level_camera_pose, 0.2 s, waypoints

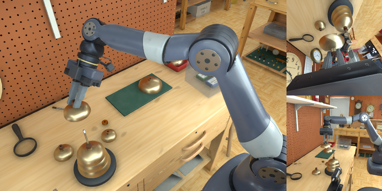R -224 461 481, -37 77 -52, 83 1 -56, 17. Base. Camera 715, -2 67 74, 100 2 0
R444615370463577448583501444017 B500500500

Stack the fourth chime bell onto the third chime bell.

R449613359463577448583501444000
